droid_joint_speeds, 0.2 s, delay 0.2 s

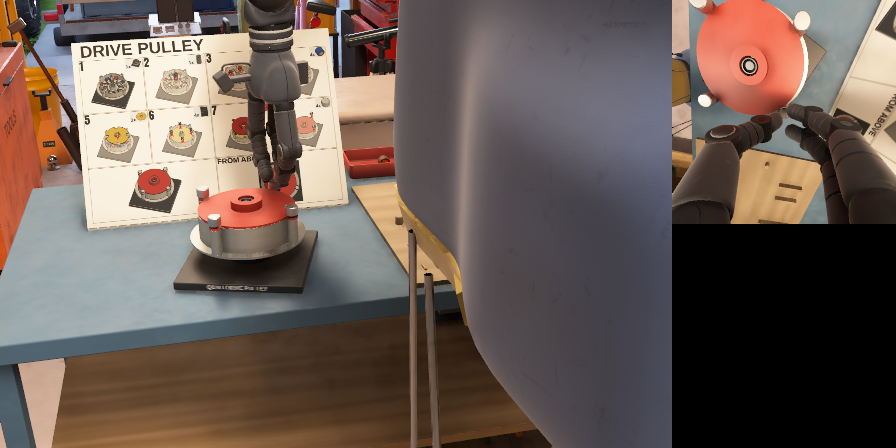R joints 121 -14 -142 103 -28 18 -163, 649 167 118, 0 -1 -100, 99 10 0, 3, tips 0 -13 177, 15 13 178, -15 12 178. Torso joints 845. Camera -428 410 534, 87 -26 -42, -30 -95 -2

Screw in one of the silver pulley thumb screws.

[-0.16, 0.18, 0.24, 0.00, -0.35, -0.08, 1.39, 1.00, 0.000, 0.023, -0.007, 0.000, -0.025, -0.007, 0.000, 0.000, 0.000, 0.000]
